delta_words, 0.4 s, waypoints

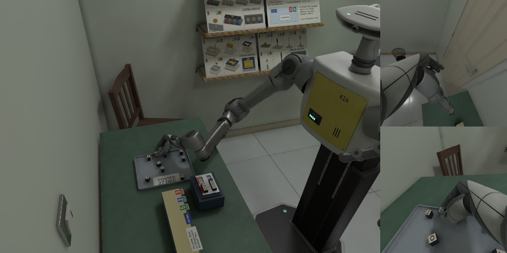R -161 906 981, -68 71 -18, -26 -1 96, 2, tips 16 38 134, 17 66 135, 7 47 72, -11 44 63. L 292 356 302, -75 66 3, -20 -27 94, 104, tips 9 10 133, 25 -112 135, 6 -113 135, -11 -113 131. Base. Camera 939, 0 61 80, 100 0 0

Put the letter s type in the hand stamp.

R right 16 up 64 near 19 ccw 9 close 2t501514496i502488496m500501496r500502497 L right 0 B500500500
